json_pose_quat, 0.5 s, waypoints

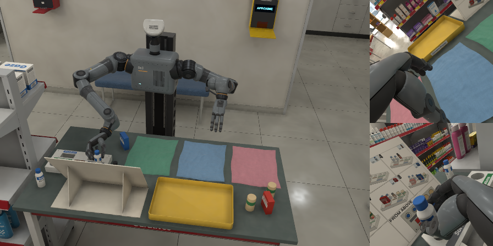R 742 -118 108, 76 41 -51, 48 -88 1, 30, tips 17 22 124, 25 68 125, 6 67 124, -14 43 56. L 416 442 195, 0 0 -100, -100 0 0, 96, tips 17 13 122, 29 -106 123, 6 -107 125, -18 -107 121. Base. Camera 1967 520 1200, -83 -13 -55, -19 98 4
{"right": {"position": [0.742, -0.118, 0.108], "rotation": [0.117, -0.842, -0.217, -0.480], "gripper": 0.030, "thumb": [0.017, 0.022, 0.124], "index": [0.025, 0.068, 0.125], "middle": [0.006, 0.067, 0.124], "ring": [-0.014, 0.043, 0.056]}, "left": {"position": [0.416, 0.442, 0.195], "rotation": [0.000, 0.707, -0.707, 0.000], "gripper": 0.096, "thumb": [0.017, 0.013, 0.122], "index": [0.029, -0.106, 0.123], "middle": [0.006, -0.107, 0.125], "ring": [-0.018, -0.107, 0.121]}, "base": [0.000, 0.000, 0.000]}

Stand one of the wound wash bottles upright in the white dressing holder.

{"right": {"position": [0.742, -0.120, 0.096], "rotation": [0.112, -0.846, -0.220, -0.473], "gripper": 0.015, "thumb": [0.018, 0.033, 0.122], "index": [0.024, 0.062, 0.123], "middle": [0.006, 0.064, 0.123]}, "left": {"position": [0.416, 0.442, 0.196]}}
